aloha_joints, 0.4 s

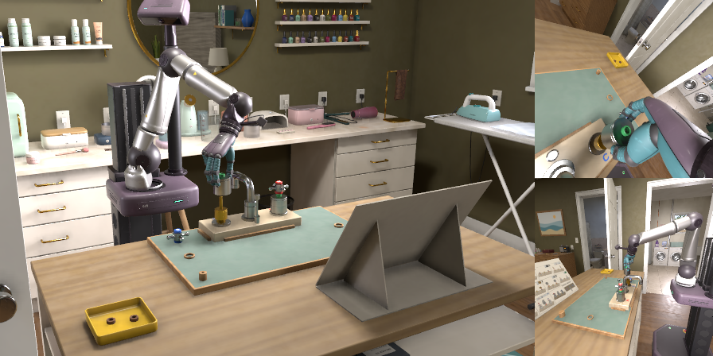R joints -67 19 -48 94 -24 69 91, 495 110 189, 1 0 -100, 47 -88 0, 45, tips 15 16 124, 24 76 125, 6 76 125, -10 42 56, -22 42 51. Torso joints 574. Base. Camera 2002 -533 674, -85 45 -28, 47 89 1
[-1.177, 0.338, -0.843, 1.649, -0.420, 1.202, 1.595, 0.47, 0.015, 0.016, 0.124, 0.024, 0.076, 0.125, 0.006, 0.076, 0.125, -0.010, 0.042, 0.056, -0.022, 0.042, 0.051, 0.574, 0.000, 0.000, 0.000]

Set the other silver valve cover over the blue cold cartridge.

[-1.187, 0.325, -0.847, 1.663, -0.430, 1.207, 1.601, 0.31, 0.017, 0.036, 0.121, 0.023, 0.066, 0.124, 0.006, 0.066, 0.123, -0.011, 0.042, 0.056, -0.022, 0.042, 0.051, 0.574, 0.000, 0.000, 0.000]
